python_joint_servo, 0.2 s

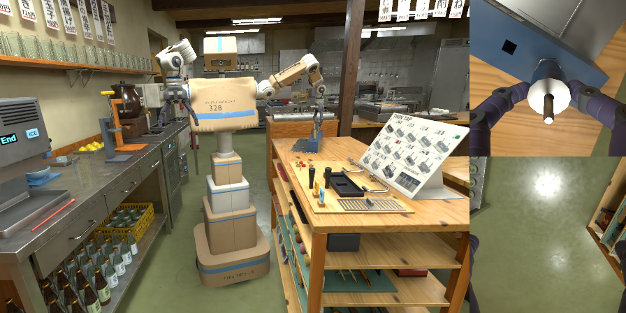R joints 129 6 -143 50 -83 58 29, 488 -283 1139, 0 0 -100, 0 100 0, 126, tips 0 -74 146, 0 74 147. L joints 150 52 74 95 51 29 102, -9 687 985, 0 0 -100, -100 9 0, 31, tips 0 25 145, 0 -22 146. Torso joints 528. Base. Camera 1482 -296 1296, -93 23 -30, 25 97 -4
right.servo_j([2.248, 0.111, -2.501, 0.879, -1.446, 1.012, 0.503])
right.gripper.move(0.126)
right.move_thumb(0.000, -0.074, 0.146)
right.move_index(0.000, 0.074, 0.147)
left.servo_j([2.611, 0.906, 1.298, 1.659, 0.892, 0.500, 1.788])
left.gripper.move(0.031)
left.move_thumb(0.000, 0.025, 0.145)
left.move_index(0.000, -0.022, 0.146)
torso.move(0.528)
base.move(0.000, 0.000, 0.000)

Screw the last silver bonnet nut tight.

right.servo_j([2.248, 0.111, -2.502, 0.878, -1.445, 1.013, 0.503])
left.servo_j([2.528, 0.924, 1.289, 1.644, 0.989, 0.467, 1.372])
left.gripper.move(0.016)
left.move_thumb(0.000, -0.005, 0.132)
left.move_index(0.000, 0.018, 0.124)
